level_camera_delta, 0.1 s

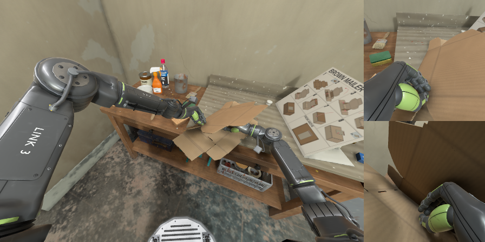R 217 483 454, -58 68 44, -57 -73 38, 1, tips 12 40 123, 21 56 125, 4 57 125, -12 57 122, -27 59 109. L 109 437 441, 62 76 -19, -28 -2 -96, 0, tips 11 -45 122, 21 -57 125, 4 -57 125, -13 -57 121, -28 -59 109. Base. Head -2 44. Camera 581, 0 69 72, 100 0 0

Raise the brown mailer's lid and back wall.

R495519497497499500536t516465504i500500501r500500500l500500500 L510504503501499499500t512479490i500500500m500500500r500499500l500500500 B500500500
